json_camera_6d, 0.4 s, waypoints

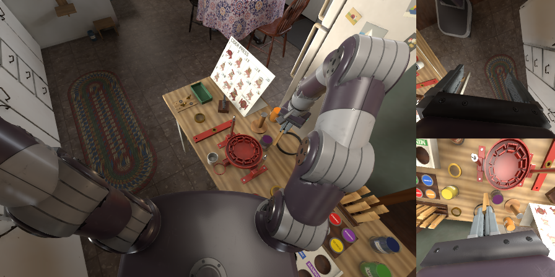R 317 -41 772, 1 51 86, -74 -58 35, 7. L -438 120 606, -1 50 86, -100 -1 0, 94. Base. Camera 956, 0 -50 -87
{"right": {"position": [0.317, -0.041, 0.772], "rotation": [-0.676, 0.639, -0.367, -0.737, -0.580, 0.348], "gripper": 0.007}, "left": {"position": [-0.438, 0.120, 0.606], "rotation": [-0.003, 0.863, -0.504, -1.000, -0.005, -0.003], "gripper": 0.094}, "base": [0.000, 0.000, 0.000]}

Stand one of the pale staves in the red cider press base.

{"right": {"position": [0.209, -0.086, 0.809], "rotation": [-0.942, 0.291, -0.166, -0.335, -0.816, 0.471], "gripper": 0.000}, "left": {"position": [-0.438, 0.120, 0.606], "rotation": [0.007, 0.865, -0.501, -1.000, 0.005, -0.005], "gripper": 0.094}, "base": [0.000, -0.001, 0.002]}
